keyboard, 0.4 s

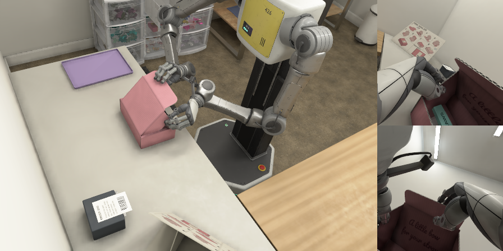R -12 907 1015, -58 14 -80, -4 -99 -15, 28, tips 15 30 134, 27 74 134, 6 73 135, -11 69 132. L 25 980 872, -89 33 -33, -29 16 94, 0, tips 17 -42 134, 25 -57 135, 7 -55 135, -11 -49 130. Base. Camera 1095, 8 75 66, 99 -11 0

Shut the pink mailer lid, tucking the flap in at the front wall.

R> d26 r8 w4 i2 e2 l3 z26 thumb -2 -10 -1 index -2 7 0 middle 0 8 0 ring 0 12 0
